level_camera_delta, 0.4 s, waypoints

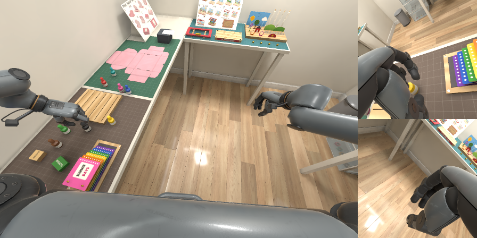R 367 486 376, -1 100 0, -1 0 100, 21, tips 17 28 123, 25 66 125, 6 66 124, -13 40 67. L -438 507 315, 1 100 -1, -98 1 -22, 15, tips 17 -25 107, 26 -68 109, 6 -44 75, -13 -40 67. Base. Head 4 56. Camera 640, 0 83 56, 100 0 0

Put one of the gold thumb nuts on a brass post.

R500501501500500500501t500500500i500500500m500501500r500500500 L500501501500500500500t500501500i500500500m500500500r500500500 B424500500
